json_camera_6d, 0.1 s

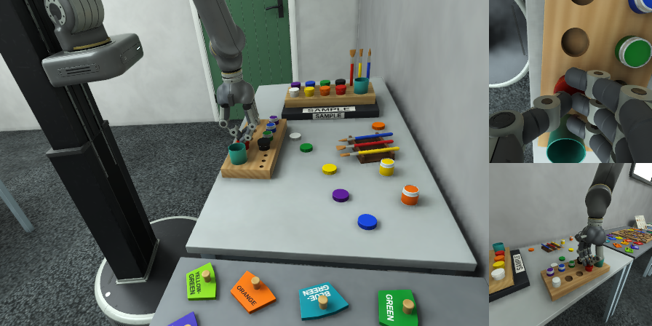R -8 -94 983, 14 84 53, 97 -2 -23, 0, tips 0 -10 175, 30 3 176, 0 9 178, -30 7 177. Base. Camera 530, -14 -84 -53
{"arm": {"position": [-0.008, -0.094, 0.983], "rotation": [0.180, -0.548, 0.817, 0.974, -0.019, -0.228], "gripper": 0.000, "thumb": [0.000, -0.010, 0.175], "index": [0.030, 0.003, 0.176], "middle": [0.000, 0.009, 0.178], "ring": [-0.030, 0.007, 0.177]}, "base": [0.000, 0.000, 0.000]}

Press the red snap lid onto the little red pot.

{"arm": {"position": [-0.013, -0.119, 0.968], "rotation": [0.179, -0.549, 0.816, 0.973, -0.022, -0.228], "gripper": 0.000, "thumb": [0.000, -0.004, 0.172], "index": [0.030, 0.003, 0.177], "middle": [0.000, 0.004, 0.177], "ring": [-0.030, 0.007, 0.177]}, "base": [0.000, 0.000, 0.000]}
